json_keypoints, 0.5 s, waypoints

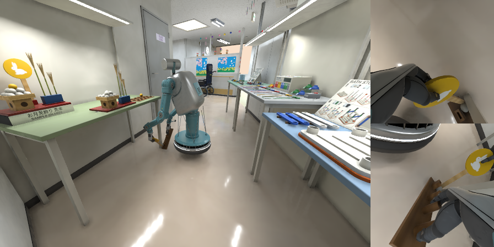R 409 -157 207, 17 -46 -87, 3 89 -46, 75, tips 14 2 125, 21 93 127, 4 90 127. L 448 195 242, -2 -73 -68, 13 -68 72, 4, tips 14 -37 124, 21 -55 125, 4 -57 126. Base. Camera -451 1457 1036, 33 -87 -37, -94 -34 -1
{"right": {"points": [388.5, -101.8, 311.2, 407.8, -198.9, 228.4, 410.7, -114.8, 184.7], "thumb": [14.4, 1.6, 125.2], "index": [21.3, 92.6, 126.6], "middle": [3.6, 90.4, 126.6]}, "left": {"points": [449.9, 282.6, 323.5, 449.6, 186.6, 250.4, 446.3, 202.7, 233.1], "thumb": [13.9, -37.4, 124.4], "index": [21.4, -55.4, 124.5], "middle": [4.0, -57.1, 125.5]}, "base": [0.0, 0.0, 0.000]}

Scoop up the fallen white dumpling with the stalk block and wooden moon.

{"right": {"points": [386.4, -93.7, 313.0, 407.4, -184.1, 227.0, 409.4, -113.2, 190.1], "thumb": [15.5, 29.7, 124.2], "index": [19.2, 79.3, 127.4], "middle": [5.5, 74.5, 124.0]}, "left": {"points": [449.5, 283.6, 328.4, 449.2, 188.0, 255.1, 446.7, 201.3, 240.4], "thumb": [14.4, -58.5, 115.5], "index": [20.4, -44.5, 120.3], "middle": [4.2, -50.1, 122.4]}, "base": [-0.5, 0.3, 0.000]}
